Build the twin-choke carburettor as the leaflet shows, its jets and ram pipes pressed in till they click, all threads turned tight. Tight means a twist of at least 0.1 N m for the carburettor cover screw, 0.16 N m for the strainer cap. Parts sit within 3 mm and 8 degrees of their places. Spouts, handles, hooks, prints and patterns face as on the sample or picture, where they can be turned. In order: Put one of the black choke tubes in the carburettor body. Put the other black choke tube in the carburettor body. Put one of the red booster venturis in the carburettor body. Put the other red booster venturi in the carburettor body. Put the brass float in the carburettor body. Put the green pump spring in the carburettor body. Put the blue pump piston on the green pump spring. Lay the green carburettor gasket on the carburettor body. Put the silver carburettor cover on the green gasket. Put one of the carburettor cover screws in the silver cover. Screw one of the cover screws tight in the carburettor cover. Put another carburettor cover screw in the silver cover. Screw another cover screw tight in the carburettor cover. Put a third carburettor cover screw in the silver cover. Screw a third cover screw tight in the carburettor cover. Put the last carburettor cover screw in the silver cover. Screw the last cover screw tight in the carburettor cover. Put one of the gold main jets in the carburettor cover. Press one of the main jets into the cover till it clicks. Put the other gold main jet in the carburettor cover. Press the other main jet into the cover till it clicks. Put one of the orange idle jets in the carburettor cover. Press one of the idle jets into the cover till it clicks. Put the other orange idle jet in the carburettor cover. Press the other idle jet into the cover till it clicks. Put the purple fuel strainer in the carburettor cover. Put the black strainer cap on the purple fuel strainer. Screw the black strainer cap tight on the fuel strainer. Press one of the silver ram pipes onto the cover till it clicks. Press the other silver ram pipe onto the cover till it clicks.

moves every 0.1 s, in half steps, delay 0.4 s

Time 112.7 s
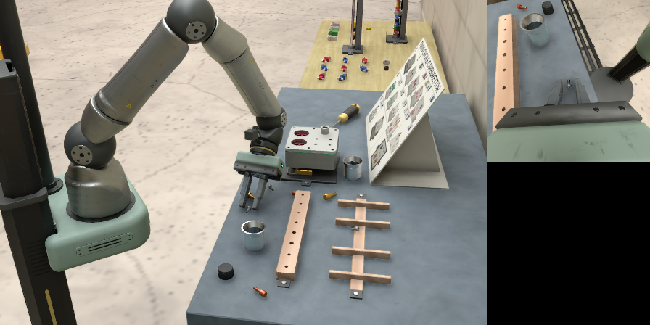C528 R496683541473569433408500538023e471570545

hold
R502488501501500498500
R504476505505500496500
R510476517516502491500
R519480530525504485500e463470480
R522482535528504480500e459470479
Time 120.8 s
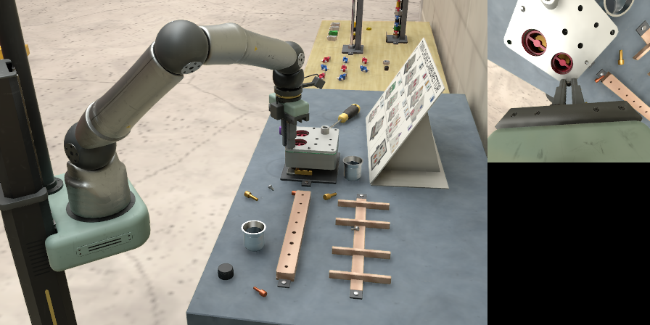C528 R523662581500600500552500415009e468575515

R500500500500546500500
R500500500500590500500
R500500500500604500500e480470533
R500500500500604500500
R500500500500604500500
R500500500500604500500
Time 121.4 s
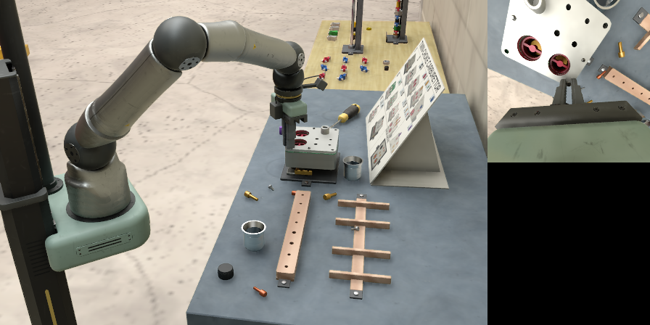C528 R523662581500600500530500405009e467574516

R500500500500604500500
R500500500500604500500
R499500502500606500500e486482532
R499500502500604500500
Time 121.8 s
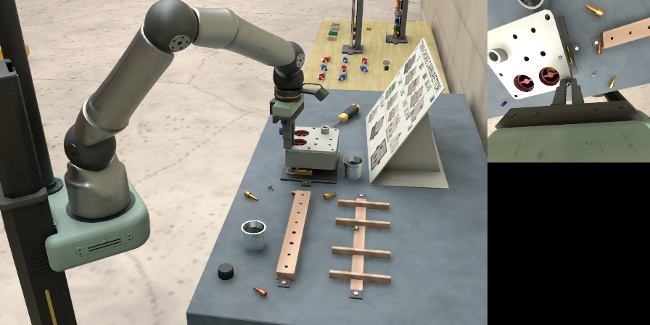C528 R523662581500600500453500412009e463567524

R501500503500604500500
R502500501500604500500
R502498501500604500500
R502498501500604500500
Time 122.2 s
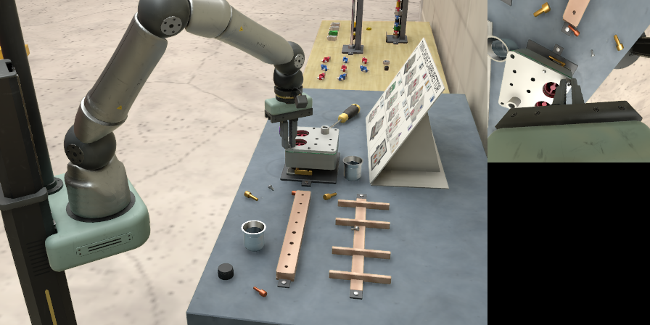C528 R523662581500600500404500473009e459562532

R502498501500604500500e491492523
R502498501500604500500
R502498501500606500500
R502498501500606500500
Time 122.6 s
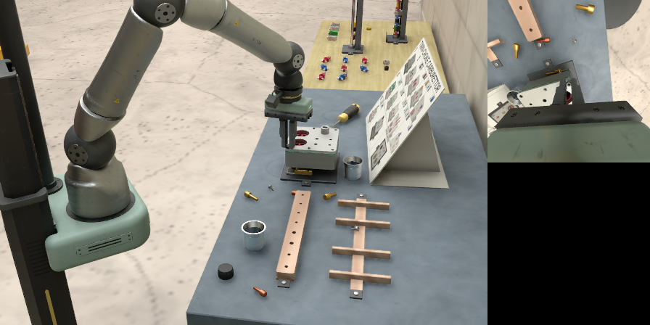C528 R523662581500600500413500550009e456559539

R502498501498604499500
R503498499498604499500
R503498499500604500500e494498515
R503498499500604500500
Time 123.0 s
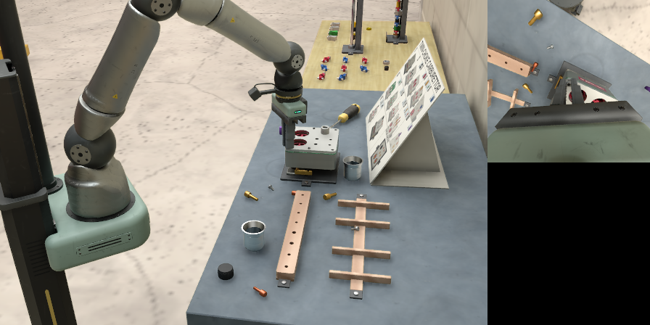C528 R522662581499600500476500597009e454557545

R503498499498604499500
R503498499498604499500
R503498499498604499500
R501498498498604499500
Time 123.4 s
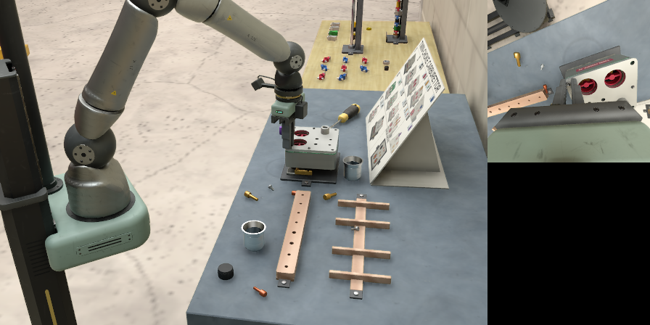C528 R523663581499600500553500585009e452557550

R501498498500604500500
R501498498500606500500e495498511
R501498498498606499500
R501498498498604499500
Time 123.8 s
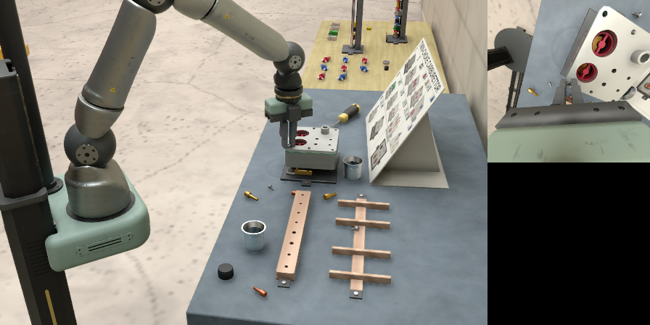C528 R523663581500600500598500522009e451556555

R501498498500604500500
R501498498500600500500
R498498499497576501500e490502532
R498500499499550502500e483504556
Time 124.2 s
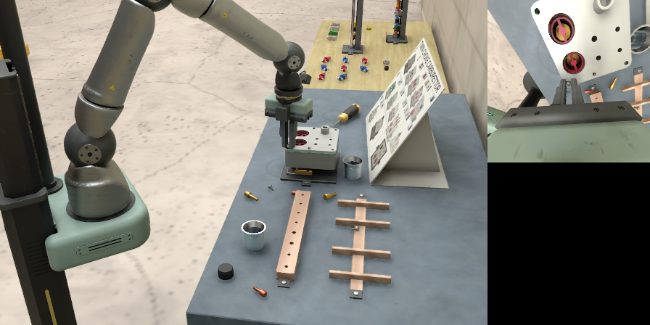C528 R523663581500600500583500445009e450556558

R498500499500540500500e480510576
R498500499500538500500e479516585
R498500499499536502500e481524589
R498498499497528501500e484524574
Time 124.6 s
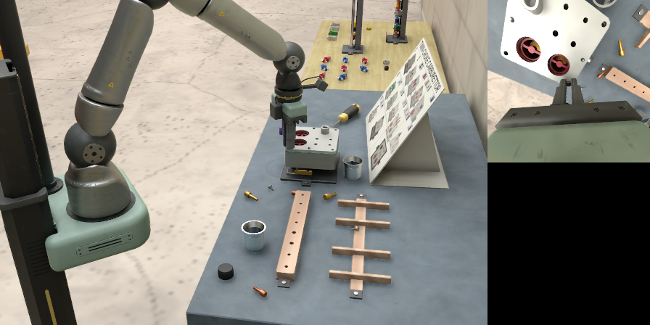C528 R523663581500600500533500406009e448556564

R500498500498514499500
hold
hold
R500498500500500500510
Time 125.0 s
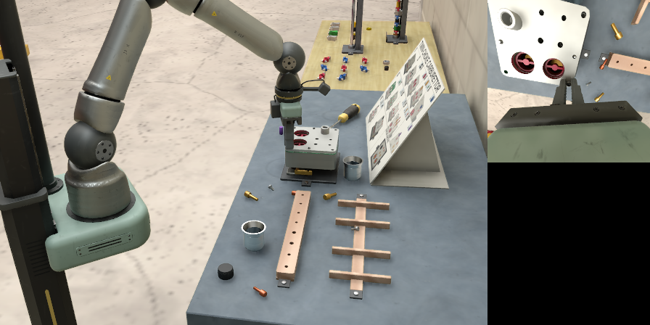C528 R523663581500600500505500400009e444559581

R500498500500500500509
hold
hold
R498500499500478500500e499504509
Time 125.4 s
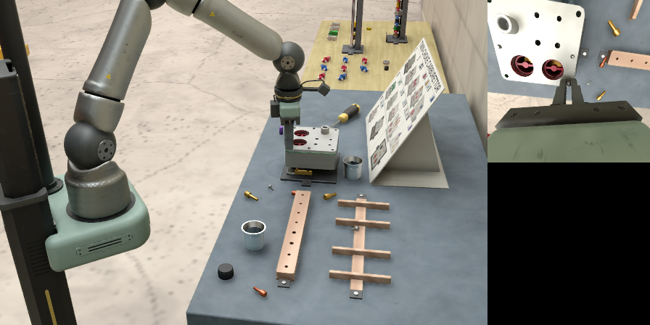C528 R523663581500600500501500400009e443561586

R498500499500436500500
R500500500500404500500
R501500498500392500500
R500500500500392500500
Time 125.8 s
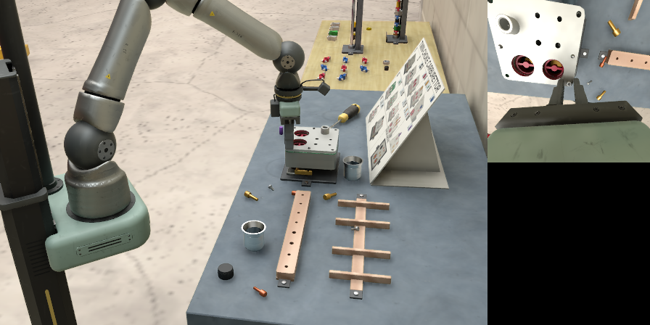C528 R523662581500600500504500400018e443561586

R500500500500392500500
R500500500500390500500
R500500500500392500500
R500500500500392500500
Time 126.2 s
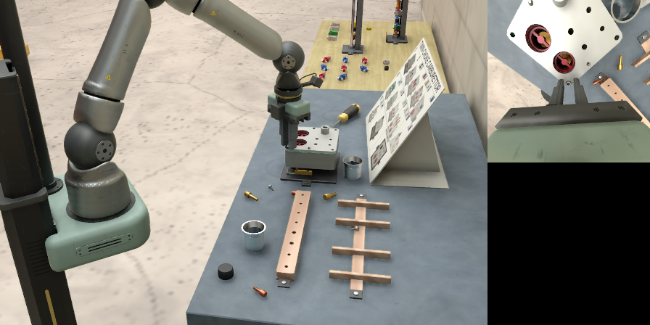C528 R523662581500600500568500427018e444559582

R500498500500392500500
R500500500500392500500
R500500500500392500500
R500500500499392502500
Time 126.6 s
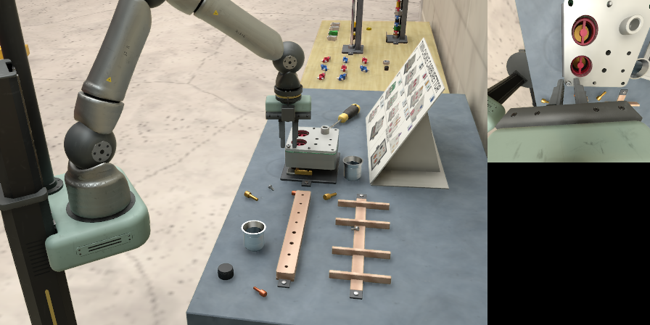C528 R523662581500600500600500501018e445557575

R500500500499392502500
R500500500500392500500
R500500500500392500500
R500500500500392500500
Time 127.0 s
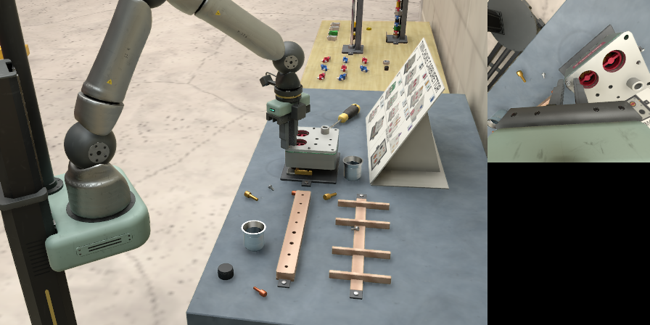C528 R523662581500600500567500575018e446556570

R500500500502392501500
R498500499500390500500
R500500500500390500500
R500500500500392500500
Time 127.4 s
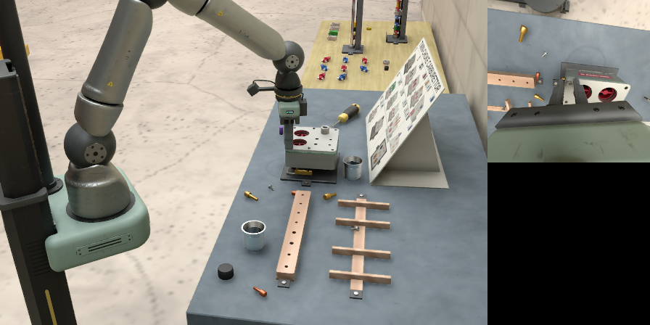C528 R523662581500600500490500600018e447556565

R501500498500392500500
R500500500500392500500
R500500500500392500500
R500500500500392500500
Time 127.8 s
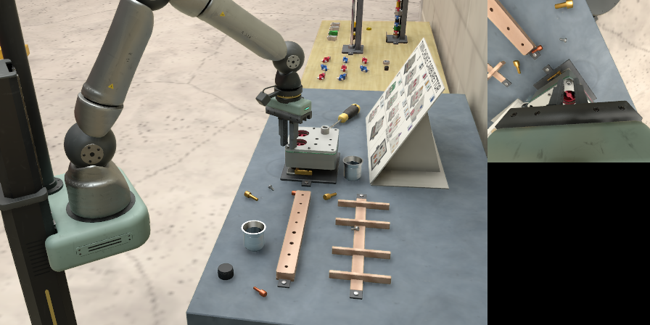C528 R523662581500600500426500567018e449556561

R500500500500392500500
R500500500500392500500
R500500500500392500500
R500500500500390500500
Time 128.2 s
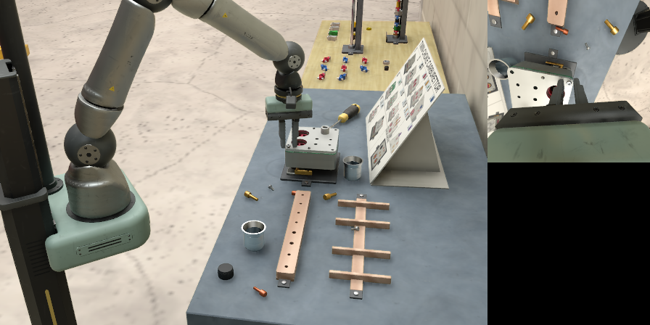C528 R523662581500600500402500481018e450556557

R500500500500390500500
R500500500500392500500
R500500500500392500500
R500502500500404500500e516508458
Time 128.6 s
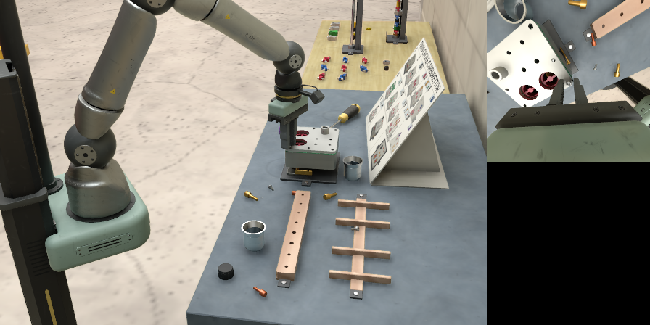C528 R523662581500600500448500415018e451556552

R500502500502430501500e531520426
R501500498502460501500e531524426
R502498501501484498500
hold
